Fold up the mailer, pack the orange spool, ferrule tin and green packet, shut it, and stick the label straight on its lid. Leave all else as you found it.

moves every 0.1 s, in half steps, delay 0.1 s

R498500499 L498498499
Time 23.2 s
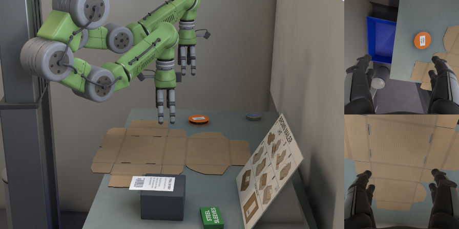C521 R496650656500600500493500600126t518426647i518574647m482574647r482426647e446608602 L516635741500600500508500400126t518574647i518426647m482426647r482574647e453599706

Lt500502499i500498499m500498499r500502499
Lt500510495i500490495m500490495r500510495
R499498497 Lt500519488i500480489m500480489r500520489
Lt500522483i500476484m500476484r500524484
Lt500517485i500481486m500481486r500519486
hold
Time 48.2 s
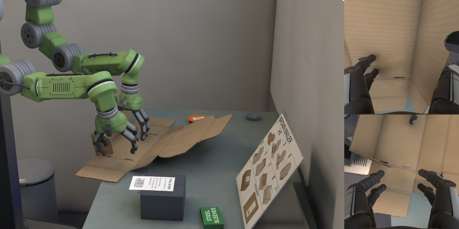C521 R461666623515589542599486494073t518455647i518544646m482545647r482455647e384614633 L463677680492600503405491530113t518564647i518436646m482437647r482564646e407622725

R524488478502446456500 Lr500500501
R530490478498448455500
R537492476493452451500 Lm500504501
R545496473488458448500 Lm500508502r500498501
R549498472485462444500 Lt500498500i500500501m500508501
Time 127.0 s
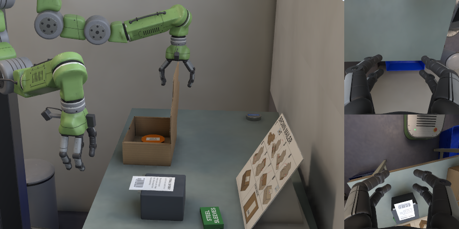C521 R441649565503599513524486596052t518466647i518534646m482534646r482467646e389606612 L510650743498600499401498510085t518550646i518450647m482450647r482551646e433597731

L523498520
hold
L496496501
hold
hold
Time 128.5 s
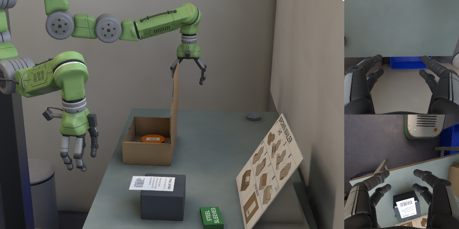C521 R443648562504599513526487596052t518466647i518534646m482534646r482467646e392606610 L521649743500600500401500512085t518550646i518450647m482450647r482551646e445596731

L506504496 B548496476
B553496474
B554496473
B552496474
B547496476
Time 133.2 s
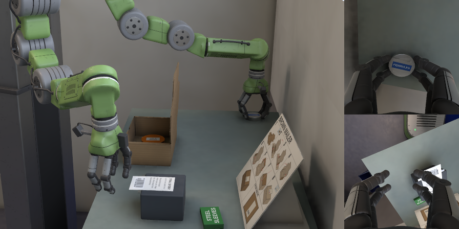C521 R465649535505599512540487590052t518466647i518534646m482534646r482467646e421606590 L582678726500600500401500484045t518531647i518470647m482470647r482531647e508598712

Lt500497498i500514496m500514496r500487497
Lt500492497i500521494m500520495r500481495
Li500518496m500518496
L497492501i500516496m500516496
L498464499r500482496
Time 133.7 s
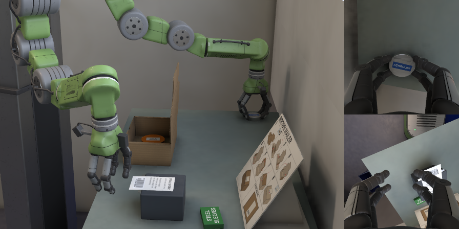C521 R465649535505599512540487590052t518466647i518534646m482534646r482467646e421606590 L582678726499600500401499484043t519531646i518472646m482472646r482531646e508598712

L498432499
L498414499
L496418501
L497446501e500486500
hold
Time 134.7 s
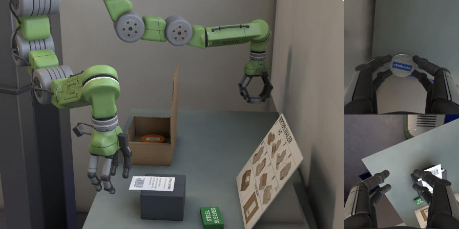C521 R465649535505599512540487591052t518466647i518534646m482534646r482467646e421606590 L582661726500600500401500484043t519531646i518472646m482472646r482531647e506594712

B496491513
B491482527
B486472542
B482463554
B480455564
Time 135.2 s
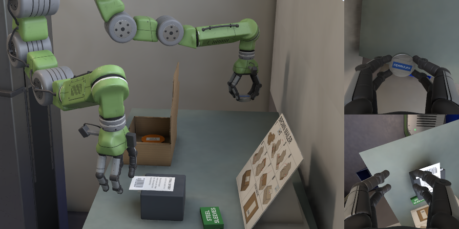C521 R469649535504599513532487594052t518466647i518534646m482534646r482467646e420606587 L569661736499600500403499475043t519531646i518472646m482472646r482531646e497594714

B478450572
B477447577
B477447578
B478448576
B479451572
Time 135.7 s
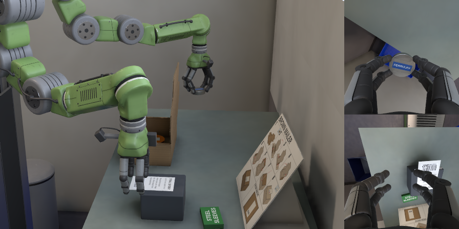C521 R481649534501599513507487599052t518466647i518534646m482534646r482467646e421606572 L524661754500600500413500451043t519531646i518472646m482472646r482531646e462594715

B480456564
B483464554
B486472542
B491481529
B495491514
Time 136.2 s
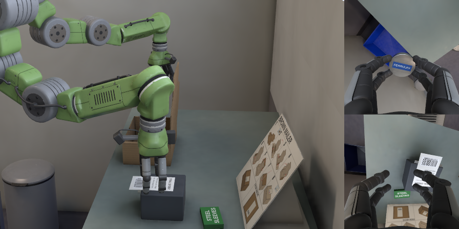C521 R490649535498599514487486598052t518466647i518534646m482534646r482467646e424606560 L489660759500600500424500435043t519531646i518472646m482472646r482531646e434594709

hold
hold
hold
hold
hold
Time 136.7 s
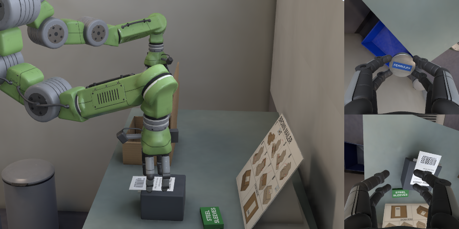C521 R491649537498599513485487598052t518466647i518534646m482534646r482467646e424606559 L487661761499600500425499434043t519531646i518472646m482472646r482531646e430594707

hold
hold
hold
hold
L481472460497504503500
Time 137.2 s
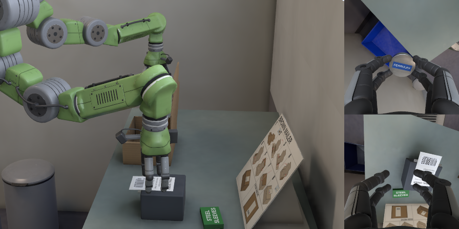C521 R490649536498599513486487598052t518466647i518534646m482534646r482467646e424606559 L486661760500600500425500434043t519531646i518472646m482472646r482531646e430594707

L468448418493510508500
L475448384492518510500
L494466370492524510500
L509480362493528508500
L516488360494532506500
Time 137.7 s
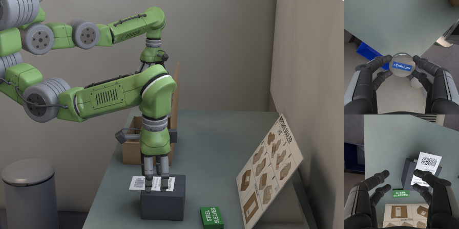C521 R490649536498599513485487598052t518466647i518534646m482534646r482467646e424606559 L483652736493600496417492445043t519531646i518472646m482472646r482531646e425593695

L512490361496534505500
L506488361497536501500e478504438
L496486360497538501500e471510442
L487486359497538501500e467516445
L477486360497538501500
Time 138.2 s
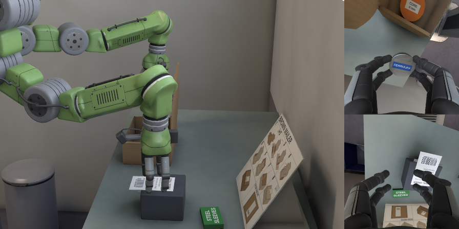C521 R490649536498599513485487598052t518466647i518534646m482534646r482467646e424606559 L485649701490599498404490473043t519531646i518472646m482472646r482531646e419594679

L472488362498540499500
L477492364499542497500
L490504370497540495500
L518530413497528489500
L540552463497512484500
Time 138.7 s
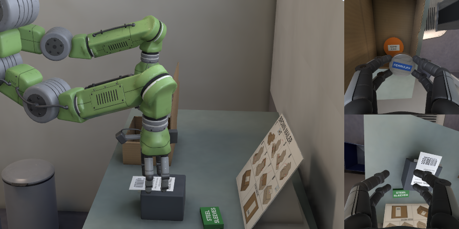C521 R490649536498599513485487598052t518466647i518534646m482534646r482467646e424606559 L481648667493600501401493507043t519531646i518472646m482472646r482531646e409596668

L534542492498504487500
L515516501
hold
hold
hold
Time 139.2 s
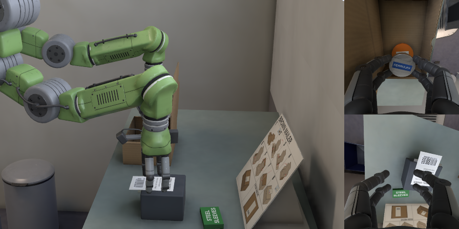C521 R490649536498599513485487598052t518466647i518534646m482534646r482467646e424606559 L487655665500600501401500511043t519531646i518472646m482472646r482531646e410601667

hold
L499500502
L499500504i501516496m501515497r501481495
hold
hold
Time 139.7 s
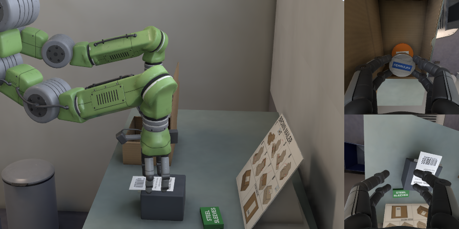C521 R490649536498599513485486598052t518466647i518534646m482534646r482467646e424606559 L487655665500600500401500510043t519531646i518472646m482472646r482531646e410601667

hold
L498518499
L498536499500498500500
L497552501
L497556501
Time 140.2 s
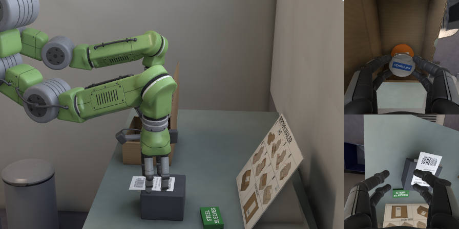C521 R490649536498599513485486598052t518466647i518534646m482534646r482467646e424606559 L487660665500600501400500510043t519531646i518472646m482472647r482531646e410603667

L497558501
L498552499
L498538499
L497522501
L497508501
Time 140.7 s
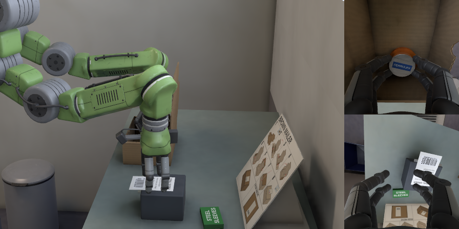C521 R490649536498599513485487598052t518466647i518534646m482534646r482467646e424606559 L487673665499600500400499510043t519531646i518472646m482472647r482531646e410608667

Li501515496m501515496r501480495
hold
hold
R523490501497526501500t500494500i500506500m500506500r500494500 Lt500495499i501508498m501508498r501490498
R548482501497552503500t500489500i500511500m500511500r500488500e534472492 L498492499t500501500i500501500m500501500r500500501e502502501
R560480503495564503500t500486500i500514500m500514500r500486500 L500452500i500499500m500499500r500501500
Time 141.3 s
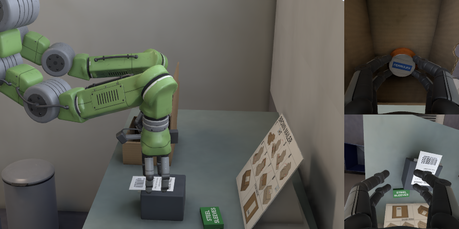C521 R492649536498599513492487599054t518465647i518535646m482535646r482465646e425606559 L486674665500600501400500510043t519531646i518471646m482472647r482531647e410608667

R556484504495566503500 L497410501t500502500i500499500m500499500r500501500
R544490508495566503500 L479400501t500502500i500498500m500498500r500501499
R534494511495564503500 L460416508500504500500t500503500i500497500m500497500r500502500e472480501
R532498513495564503500 L455448542498524499500t500508500i500490500m500490500r500508500e468500508
R534502513495564503500r500499500 L461480580496548499500t500510500i500488500m500487500r500510500
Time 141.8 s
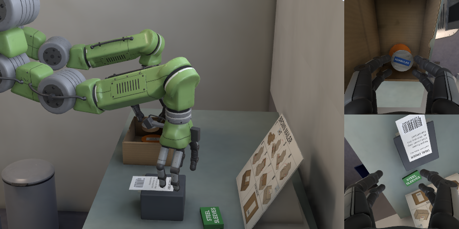C521 R506646537501600509548492587081t518452647i518548646m482548646r482452646e434599558 L483656665501600501401501511049t519534646i518469647m482469647r482534647e406603667

R540506513495564503500 L473498603494562498500t500507500
R544510512495564503500 L480502605495566496500
R549512512495566503500 L476502604496568494500
R551514511495566503500 L467500601496568494500
R558516510495566503500 L456498597496568494500
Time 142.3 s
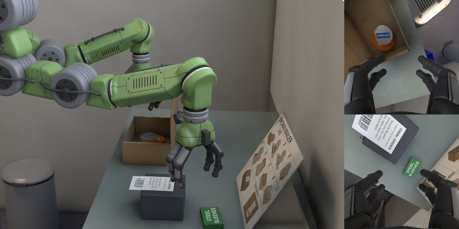C521 R516648540501600504588498547082t518451647i518549646m482549646r482451646e442596558 L476653688503600495419506558070t519543646i518457647m482456647r482543647e401607671

R560522511495560503500 L446498594497568495500
R555548505496538501500 L440498594497568495500
R544578500 L442500595497566495500
R513592500 L467500594497558497500e523490539
R484584503 L493498590499544497500e538484550
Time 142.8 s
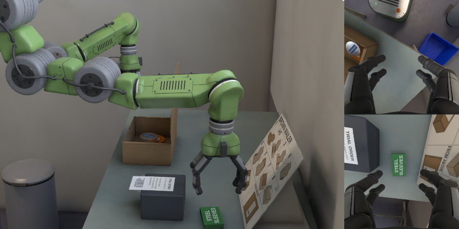C521 R531659541498600500600502508082t518451647i518549646m482549646r482451646e456593558 L463653713504599488466512593070t519543646i518457647m482456647r482543647e400609677

R477556505 L503496560500526500500
L501498523
hold
hold
hold
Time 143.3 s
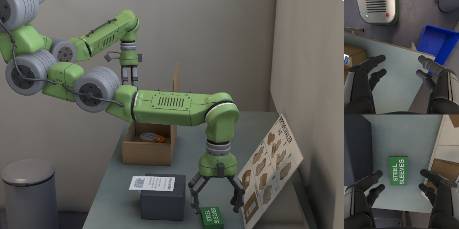C521 R529671542499600500600501508082t518451647i518549646m482549646r482451646e454599558 L463653726502599486487514598070t519543646i518457647m482456647r482543647e405607684

hold
L500500500
L501500498
hold
hold
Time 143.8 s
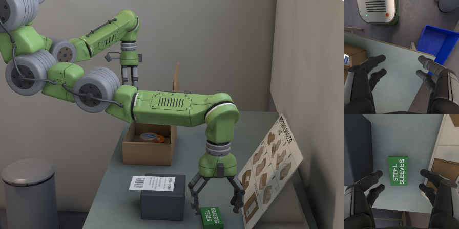C521 R529671542499600500600501509082t518451647i518549646m482549646r482451646e454599558 L463653725501599487486513598070t519543646i518457647m482456647r482543647e405607683

hold
R496516505500502500500
R497534510
R498538508500502500500
R499528504
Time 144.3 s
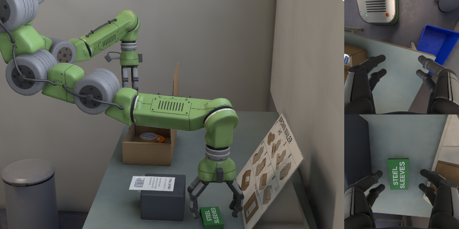C521 R529675543499600500600501508082t518451647i518549646m482549646r482451646e454600558 L463653725501599487486513598070t519543646i518457647m482456647r482543647e405607683

R498514499
hold
R498498499
hold
Rt500503500i500497500m500497500r500503500
Rt500508500i500491500m500491500r500509500
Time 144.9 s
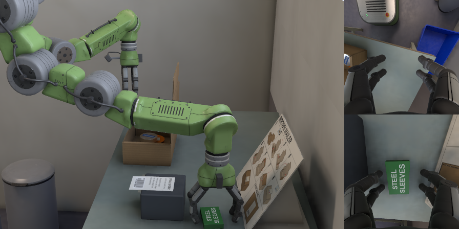C521 R529678543499600500600501507082t518451647i518549646m482549646r482451646e455601559 L463653725501599487486513598070t519543646i518457647m482456647r482543647e405607683

Rt500512500i500488500m500488500r500512500
Ri500488500m500488500r500512500
Rt500510500i500488500m500488500r500512500
Rt500498500i500488500m500488500r500512500
Rt500495500i500488500m500488500r500512500
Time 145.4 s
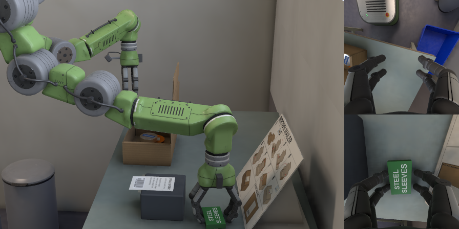C521 R529678543499600500600501507051t518466647i518533646m482533647r482467647e454601559 L463653725501599487486513598070t519543646i518457647m482456647r482543647e405607683

Rt500504499i500497499m500497499r500504499
Rt500511499i500494498m500492498r500509498
Rt500514498i500490496m500488496r500514496
Ri500488497
Rt500508498m500487497
hold
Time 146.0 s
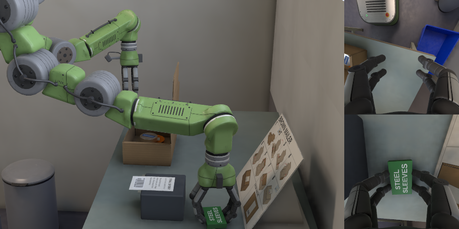C521 R529678543499600500600501507045t518468646i518529646m482530646r482469646e455601559 L463653725501599487486513598070t519543646i518457647m482456647r482543647e405607683

hold
R501472496
R505442491
R510418482
R508408482
R497400501
